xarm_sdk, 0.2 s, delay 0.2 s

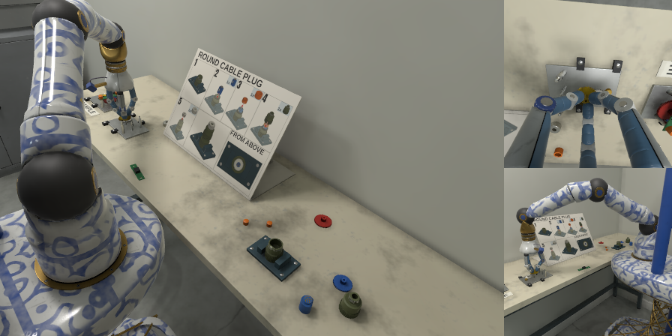R 395 497 50, 0 -1 -100, 43 90 -1, 8, tips 0 -15 146, 8 5 146, -9 5 146. Base. Camera -25 -487 612, 59 54 -60, 72 -69 9
arm.set_servo_cartesian([394.5, 497.0, 50.5, -179.6, 0.2, 154.2])
arm.set_gripper_position(47)
arm.move_thumb(0.0, -15.3, 146.1)
arm.move_index(8.5, 5.0, 145.9)
arm.move_middle(-9.2, 5.4, 145.9)
base.move(0.0, 0.0, 0.0)

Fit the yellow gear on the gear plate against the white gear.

arm.set_servo_cartesian([395.9, 499.9, 48.2, -180.0, -0.2, 150.6])
arm.set_gripper_position(0)
arm.move_thumb(0.0, -12.7, 145.1)
arm.move_index(6.0, 3.3, 144.6)
arm.move_middle(-6.6, 3.6, 144.6)
base.move(0.0, 0.1, 0.0)
